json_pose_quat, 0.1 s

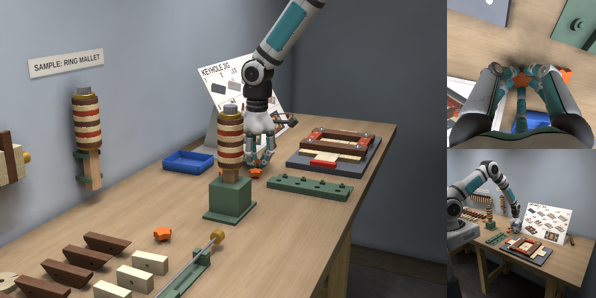R 636 -21 861, 0 0 -100, 61 79 0, 22, tips 0 -19 146, 18 -6 146, 11 16 147, -11 16 147, -18 -6 147. Base. Camera 182 1109 1309, 42 -85 -32, -90 -44 -1
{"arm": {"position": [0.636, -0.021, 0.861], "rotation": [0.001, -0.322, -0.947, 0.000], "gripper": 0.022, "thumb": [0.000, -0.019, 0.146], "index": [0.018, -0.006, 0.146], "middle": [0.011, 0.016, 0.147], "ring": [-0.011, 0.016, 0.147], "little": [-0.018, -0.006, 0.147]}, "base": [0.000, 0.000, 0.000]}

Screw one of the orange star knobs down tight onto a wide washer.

{"arm": {"position": [0.634, -0.023, 0.865], "rotation": [0.002, -0.314, -0.949, 0.000], "gripper": 0.006, "thumb": [0.000, 0.002, 0.134], "index": [-0.009, 0.003, 0.127], "middle": [-0.007, -0.009, 0.126], "ring": [0.006, -0.008, 0.126], "little": [0.011, 0.003, 0.126]}}
